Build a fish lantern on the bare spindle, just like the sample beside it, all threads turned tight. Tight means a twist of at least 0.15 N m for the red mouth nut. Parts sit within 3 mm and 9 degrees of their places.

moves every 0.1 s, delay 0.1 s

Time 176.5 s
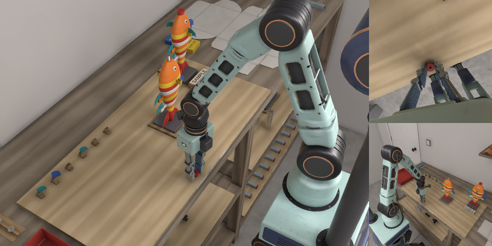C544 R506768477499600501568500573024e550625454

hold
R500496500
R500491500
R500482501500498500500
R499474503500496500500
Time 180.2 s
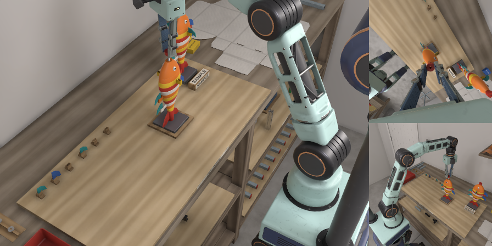C544 R487697535500600501442499582024e548631471

R500507500
R500507500
R500504500
R500503500
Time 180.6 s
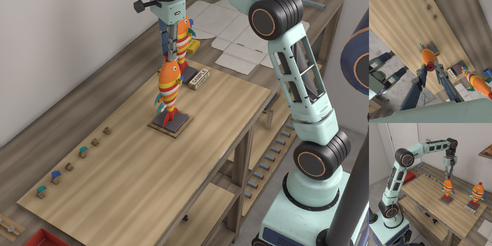C544 R487700535499600501442499582024e548631471

hold
hold
R500502500500511500500
R500502500500524500500
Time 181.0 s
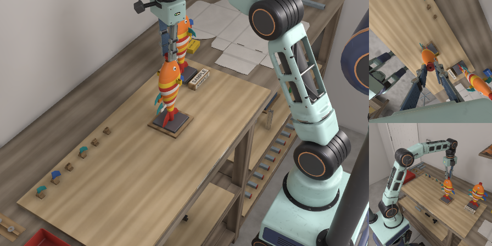C544 R487700535499600501447499585024e548631471

R500502500500538500500e493501494
R500502500499549500500
R500502500499553500500
R500502500499555500500
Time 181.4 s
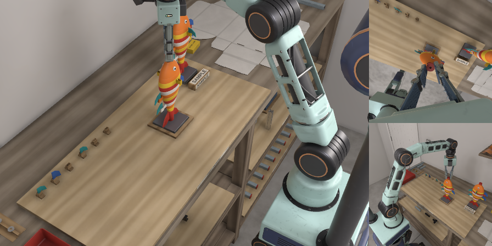C544 R487700535499600501510499599024e546631468

R500502500499555500500
R500502500499556500500
R500502500499555500500
R500502500500555500500
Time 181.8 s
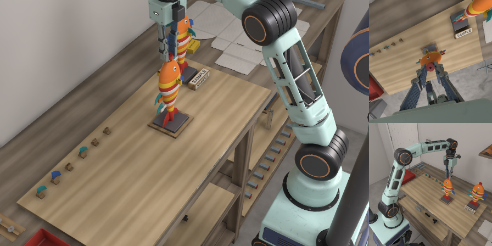C544 R487700535499600501573500569024e544631467

R500502500500554500500
R500502500499554500500
R500502500499556500500
R500502500499554500500
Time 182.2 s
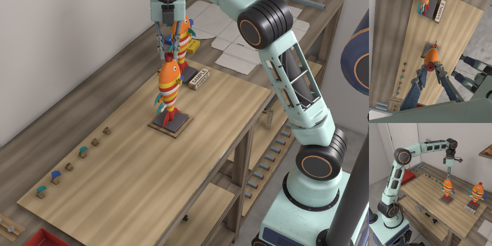C544 R487700535499600501600501495024e542632465

R500502500499555500500
R500502500499556500500e488504493
R500502500500556499500
R500502500500555499500
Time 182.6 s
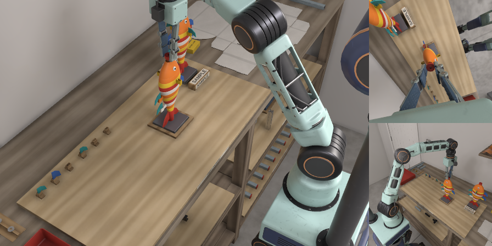C544 R487700535499600501557501418024e537633462

R500502500500555500500
R500502500499555500500
R500502500499555500500
R500502500499552500500
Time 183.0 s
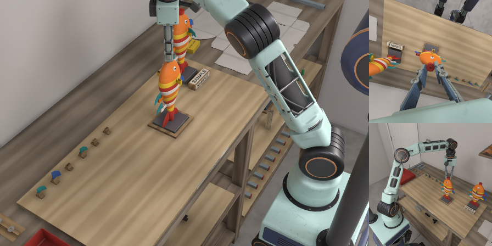C544 R487700535499600501480501402024e534635460

R500502500500544499500
R500502500500532499512
R500502501500518500500
hold
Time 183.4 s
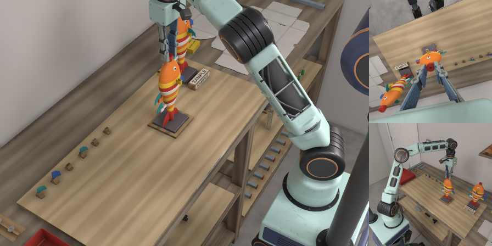C544 R487701535499600501437500422030e531636458

hold
hold
hold
R500500500500489500500
R500500499500476500500
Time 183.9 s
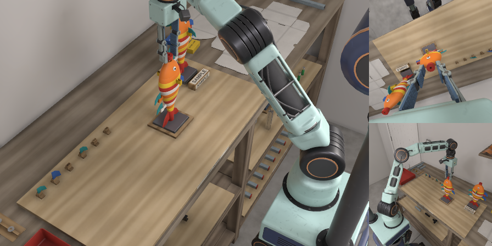C544 R487701535499600501441500419036e532636458

R500500500500463500500
R500500500500454500500
R500500500501449500500
R500500500501447500500
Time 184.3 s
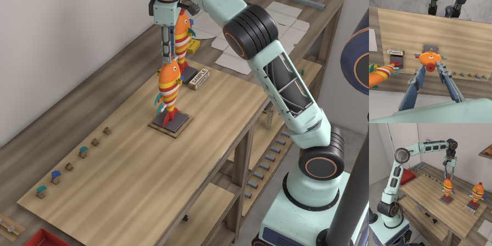C544 R487701535499600501501501400036e535634460

R500500500500447500500
R500500500500448500500
R500500500500448500500
R500500500500449500500
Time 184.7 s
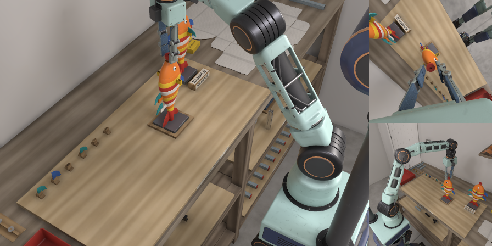C544 R487701535500600501572501431036e539633463

R500500500500448500500e505498503
R500499500501448500500
R500500500501447500500
R500500500500448500500
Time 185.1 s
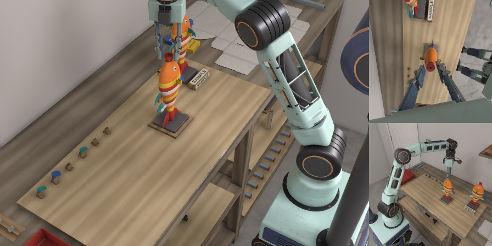C544 R487701535500600501600500503036e541632465

R500500500500449500500
R500500500500448500500
R500500500500447500500
R500500500500448500500
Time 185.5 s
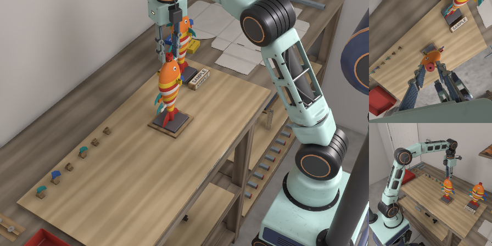C544 R487701535499600501569500572036e544631467

R500500500500448500500
R500500499500448500500
R500500500501448500500
R500500500501448500500
